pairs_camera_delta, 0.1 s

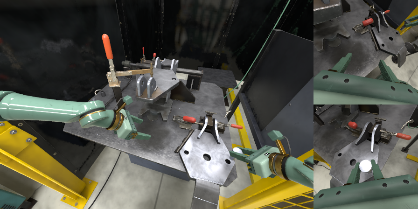R 316 187 470, -31 10 94, 90 -28 33, 31. L -57 101 498, 65 35 68, 42 58 -69, 81. Base. Head 17 41. Camera 564, 0 -75 -66

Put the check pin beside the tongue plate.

R: position x=+1 y=+14 z=+11 rotation rx=+0.5 ry=-0.1 rz=-0.5 grip=-31 | L: position x=-1 y=+0 z=+1 rotation rx=+0.9 ry=+0.2 rz=+0.8 | base forward=+0 left=+0 turn_left=+0.0 | head pan=-0.1 tilt=+0.0
